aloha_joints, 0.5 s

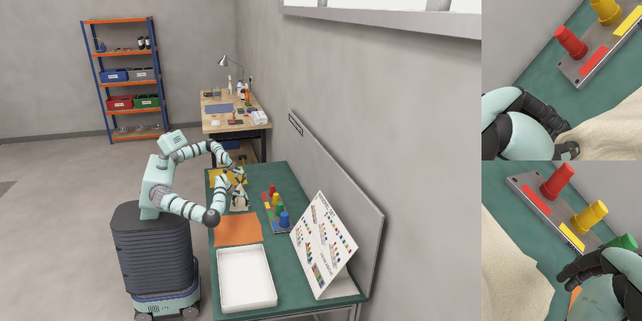R joints 82 56 -54 122 87 -116 119, 544 -124 40, 2 0 -100, 100 -6 2, 58, tips 13 4 104, 18 75 105, 3 75 105. L joints 99 52 -66 112 92 -107 114, 568 71 77, -1 0 -100, -100 0 1, 0, tips 14 -34 102, 18 -44 105, 4 -46 103. Torso joints 122. Base. Camera 411 -1700 1131, 8 89 -45, 99 -12 -4
[1.731, 0.910, -1.144, 1.948, 1.611, -1.873, 1.995, 0.00, 0.014, -0.034, 0.102, 0.018, -0.044, 0.105, 0.004, -0.046, 0.103, 1.438, 0.986, -0.949, 2.133, 1.521, -2.032, 2.075, 0.72, 0.013, 0.004, 0.104, 0.018, 0.075, 0.105, 0.003, 0.075, 0.105, 0.122, 0.000, 0.000, 0.000]

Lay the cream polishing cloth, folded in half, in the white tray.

[1.731, 0.910, -1.144, 1.948, 1.611, -1.873, 1.995, 0.00, 0.014, -0.044, 0.098, 0.017, -0.035, 0.101, 0.004, -0.044, 0.103, 1.364, 0.967, -0.939, 2.111, 1.411, -1.937, 1.948, 0.72, 0.013, 0.004, 0.104, 0.018, 0.076, 0.106, 0.003, 0.075, 0.105, 0.122, 0.000, 0.000, 0.000]
